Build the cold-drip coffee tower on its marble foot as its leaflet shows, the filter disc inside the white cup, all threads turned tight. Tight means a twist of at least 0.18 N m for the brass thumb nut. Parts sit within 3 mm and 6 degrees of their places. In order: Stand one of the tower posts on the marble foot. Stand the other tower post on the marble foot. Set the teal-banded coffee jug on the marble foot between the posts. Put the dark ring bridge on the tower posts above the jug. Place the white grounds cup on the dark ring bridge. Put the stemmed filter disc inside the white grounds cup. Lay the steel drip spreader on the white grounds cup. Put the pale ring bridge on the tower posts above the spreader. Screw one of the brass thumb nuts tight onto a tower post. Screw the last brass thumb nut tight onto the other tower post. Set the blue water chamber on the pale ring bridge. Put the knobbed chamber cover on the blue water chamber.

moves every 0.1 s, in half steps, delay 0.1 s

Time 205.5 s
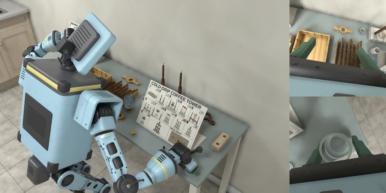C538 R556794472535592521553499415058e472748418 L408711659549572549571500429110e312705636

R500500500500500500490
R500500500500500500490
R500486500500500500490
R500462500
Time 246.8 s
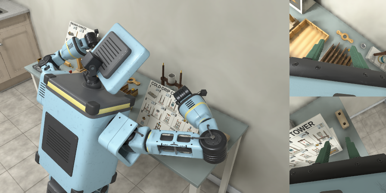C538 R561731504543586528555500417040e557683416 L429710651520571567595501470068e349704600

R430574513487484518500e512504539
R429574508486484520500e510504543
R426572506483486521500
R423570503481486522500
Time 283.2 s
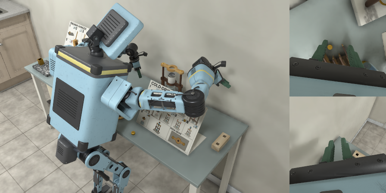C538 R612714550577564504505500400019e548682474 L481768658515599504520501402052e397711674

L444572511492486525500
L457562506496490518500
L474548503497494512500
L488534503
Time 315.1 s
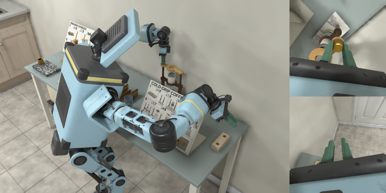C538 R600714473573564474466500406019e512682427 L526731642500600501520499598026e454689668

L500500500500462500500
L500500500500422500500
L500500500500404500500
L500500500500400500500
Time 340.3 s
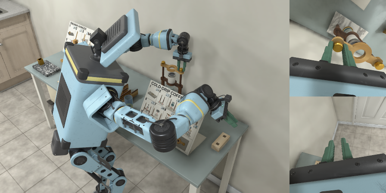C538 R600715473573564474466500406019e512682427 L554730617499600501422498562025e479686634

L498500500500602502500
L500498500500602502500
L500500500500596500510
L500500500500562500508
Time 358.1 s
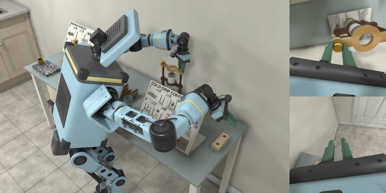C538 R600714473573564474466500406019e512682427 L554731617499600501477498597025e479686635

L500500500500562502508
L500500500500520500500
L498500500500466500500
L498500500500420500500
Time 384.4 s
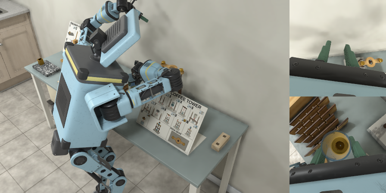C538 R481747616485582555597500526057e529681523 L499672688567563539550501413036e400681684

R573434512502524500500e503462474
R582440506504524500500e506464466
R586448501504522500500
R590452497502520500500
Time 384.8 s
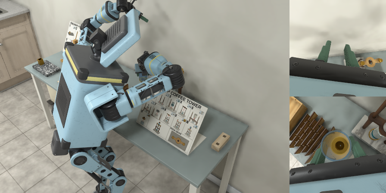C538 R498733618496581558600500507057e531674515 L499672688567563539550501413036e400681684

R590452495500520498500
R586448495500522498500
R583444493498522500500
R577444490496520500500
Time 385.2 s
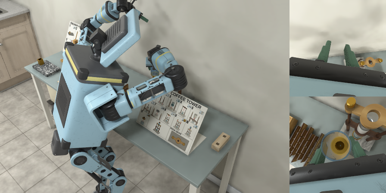C538 R517722617505581559600500491057e532671509 L499672688567563539550501413036e400681684

R565450492494518500500
R548458493496516500500
R532470494496512500500
R520482495
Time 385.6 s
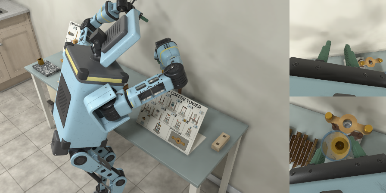C538 R530712615512583554598500479057e531667508 L499672688567563539550501413036e400681684

R506492498500502500500
hold
hold
R500500500
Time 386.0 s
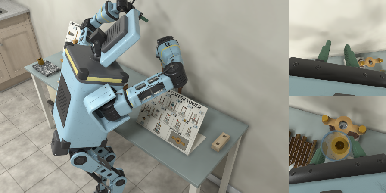C538 R531710614513583554597500477057e531667508 L499672688567563539550501413036e400681684

R506500508
R513500523
R520500539
R527500552
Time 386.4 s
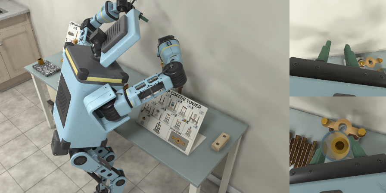C538 R534711619513583554597500477057e530668513 L499672687567563539550501413036e400681684

R533500558500500500500
R533500556
R528504546
R516514529
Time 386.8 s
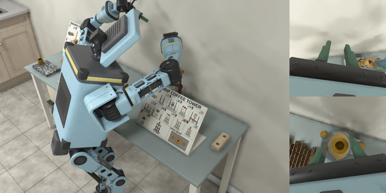C538 R541711630512584553597500477057e526672525 L499672688567563539550501413036e400681684

R509516515
R504516504
R500512500
hold
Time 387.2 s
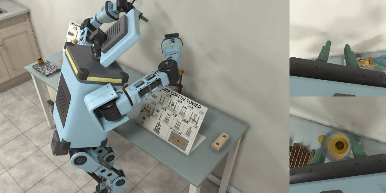C538 R542715632513584553597500477057e526674527 L499672688567563539550501413036e400681684

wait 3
R500500500
R500502500
R500506500
R500508500
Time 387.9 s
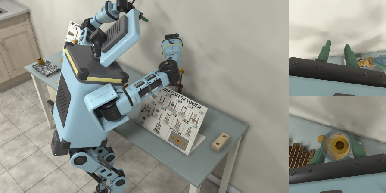C538 R542715632513584553597500477057e526675527 L499672688567563539550501413036e400681684

R500510500500500502500e500500502
R500510500e500500502
R500508500
R500508500
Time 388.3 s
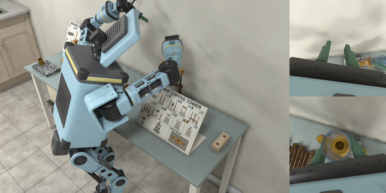C538 R542717632512584553597501477057e526675527 L499672688567563539550501413036e400681684

R500508500
R500510500
R500510500
R500510500
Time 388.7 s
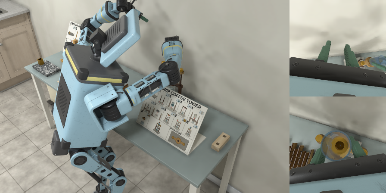C538 R542720632512584553597501477057e526676527 L499672688567563539550501413036e400681684

R500510500
R500508498
R500508498
R500510500
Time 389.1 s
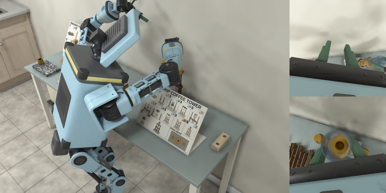C538 R542722632512584553597501477057e526677526 L499672688567563539550501413036e400681684

R500510500
R498506500
hold
hold
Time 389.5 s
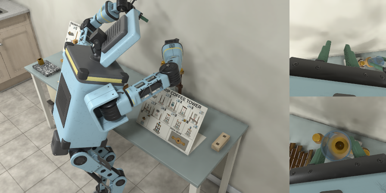C538 R542723632512584553597501477057e527678526 L499672688567563539550501413036e400681684

hold
R500502500500500500517
hold
hold
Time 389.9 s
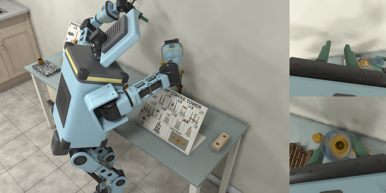C538 R542724632512584553597500477074e527678526 L499672688567563539550501413036e400681684

hold
R498488494
R495468482
R494444470
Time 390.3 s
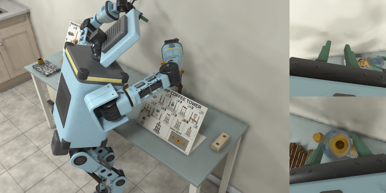C538 R541720631512584554597501477074e527676524 L499672688567563539550501413036e400681684

R490428459
R470434454500494500500
R439460453502484500500
R416492455506476500500e515486443
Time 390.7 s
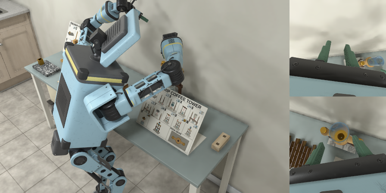C538 R534708621510583555598500482074e529668514 L499672688567563539550501413036e400681684

R408514461506472500500
R406534467504472500476
R407548475504474500500
R413556481504476500500
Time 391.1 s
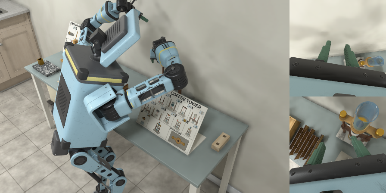C538 R514714614499580559600500502054e532670507 L499672688567563539550501413036e400681684

R415560485502476502500
R419566486502476502500e506526508
R423570482502476500500
R425572476502474500500
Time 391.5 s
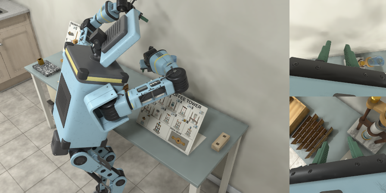C538 R496728611488579560598500520050e534675508 L499672688567563539550501413036e400681684

R430572470502474502500
R436574462502474502500
R442572455502474500500e506540496
R447574449502472500500e507540490
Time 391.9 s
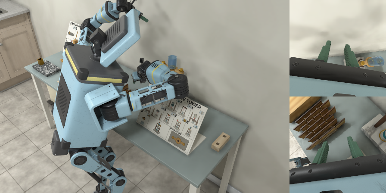C538 R482744603476578557592500539050e535685508 L499672688567563539550501413036e400681684

R449574445502472502500e507546486
R453572441500474502500
R455574437500474502500
R457574440502474502500
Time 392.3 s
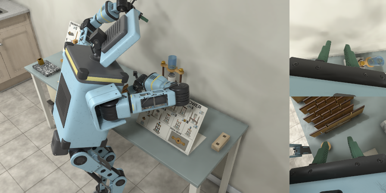C538 R471760590464578552582500557050e537696504 L499672688567563539550501413036e400681684

R455576441502472502500e501548488
R457572452500476500500e496544500
R460566466500482500500e494546508
R469552482500488500500
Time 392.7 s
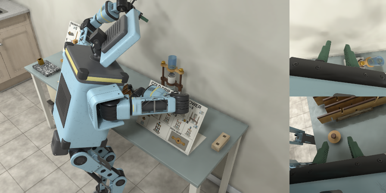C538 R462776580455577546571500570050e536707503 L499672688567563539550501413036e400681684

R478538495500492500500
R488522501
hold
hold
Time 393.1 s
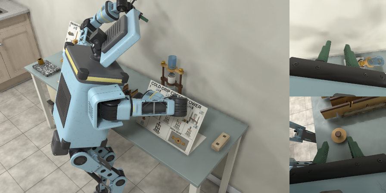C538 R458782579454577544568500573050e535712505 L499672688567563539550501413036e400681684

R500500500
hold
R496508506
R487520513
R479532519
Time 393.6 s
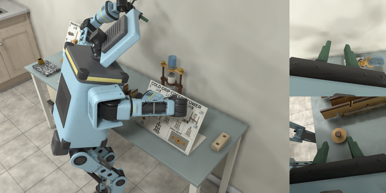C538 R458783580454577544568500573050e534714506 L499672688567563539550501413036e400681684

R477538523
R477540523
R477538523e480532527
R481530517
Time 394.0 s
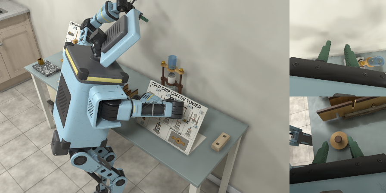C538 R452792585454577544568500573050e530723512 L499672688567563539550501413036e400681684

R487520511
R494512506
hold
hold
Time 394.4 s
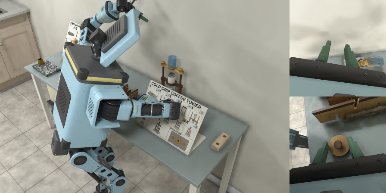C538 R450795587454577544568500573050e528725514 L499672688567563539550501413036e400681684

hold
R500500500500500500460
R500500500500500500460
R500500500500500500460
R500500500500500500471
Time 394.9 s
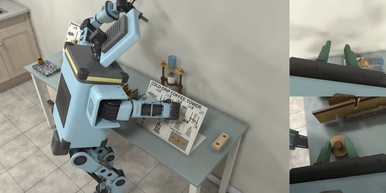C538 R450795587454577544568500573022e528725514 L499672688567563539550501413036e400681684

hold
hold
R500488500
R500464500
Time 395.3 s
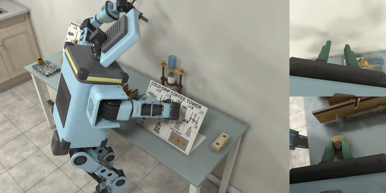C538 R450794587454577544568500573020e528725514 L499672688567563539550501413036e400681684

R508440508500504500500
R523422525500510500500e516446507
R536418542500516500500e515438511
R545420553500520500500e512444509
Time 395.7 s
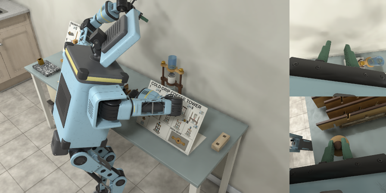C538 R455779592457577547574500568020e531715515 L499672688567563539550501413036e400681684

R549422557500524502500e508450506
R553424557500526500500e506450508
R555424557500524500500
R557424557500524500500
